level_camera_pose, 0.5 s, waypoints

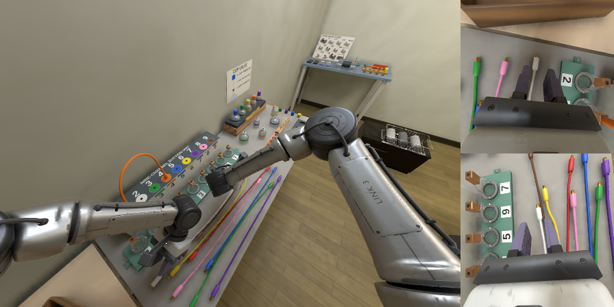R 26 534 378, 35 69 64, 86 4 -52, 27. L -199 539 74, -42 69 -59, -82 -1 57, 27. Base. Camera 606, 0 73 69, 100 0 0
R507634345535569564586504448027 L450635269458569441418499557027 B500500500

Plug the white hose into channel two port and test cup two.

R508637346539559570587500451027 L450637268453559434419500558027
